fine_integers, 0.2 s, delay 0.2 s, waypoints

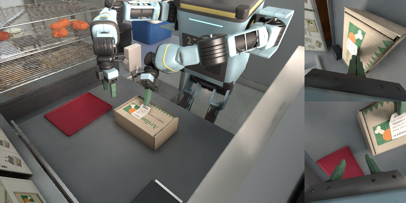R 566 -193 136, 0 0 -100, 18 98 0, 60. L 488 -37 103, 68 41 -61, -67 0 -74, 0. Base. Camera 979 409 630, -60 -51 -61, -66 75 3
56622,-19256,13624,2792,31253,8,5971,48754,-3735,10286,-17407,14370,-3657,13,0,0,0

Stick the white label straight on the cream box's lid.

56623,-19169,13535,2932,31239,6,5971,48737,-3734,10264,-17416,14310,-3521,0,-66,-11,1
